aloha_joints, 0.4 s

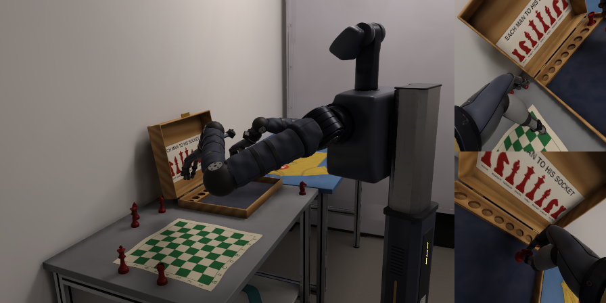R joints 68 18 -72 80 42 -67 45, 651 -7 106, 2 3 -100, 96 28 3, 0, tips 15 36 124, 16 58 125, 7 45 63, -10 43 56, -22 42 51. L joints 46 62 -42 115 50 -77 43, 538 302 152, 0 0 -100, -100 0 0, 96, tips 15 12 123, 21 -106 124, 4 -106 125, -13 -107 122, -28 -104 102. Torso joints 682. Base. Camera -555 1191 608, 71 -67 -24, -69 -72 -4
[0.795, 1.076, -0.733, 2.012, 0.872, -1.343, 0.749, 1.00, 0.015, 0.012, 0.123, 0.021, -0.106, 0.124, 0.004, -0.106, 0.125, -0.013, -0.107, 0.122, -0.028, -0.104, 0.102, 1.191, 0.308, -1.254, 1.391, 0.736, -1.172, 0.791, 0.00, 0.015, 0.036, 0.124, 0.016, 0.058, 0.125, 0.007, 0.045, 0.063, -0.010, 0.043, 0.056, -0.022, 0.042, 0.051, 0.682, 0.000, 0.000, 0.000]

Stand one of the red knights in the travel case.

[0.791, 1.077, -0.734, 2.012, 0.870, -1.339, 0.750, 1.00, 0.015, 0.012, 0.123, 0.021, -0.106, 0.124, 0.004, -0.106, 0.125, -0.013, -0.107, 0.122, -0.028, -0.104, 0.102, 1.268, 0.105, -1.266, 0.884, 0.804, -0.993, 0.650, 0.00, 0.017, 0.052, 0.118, 0.019, 0.042, 0.119, 0.007, 0.045, 0.063, -0.011, 0.043, 0.055, -0.021, 0.041, 0.051, 0.684, 0.000, 0.000, 0.000]
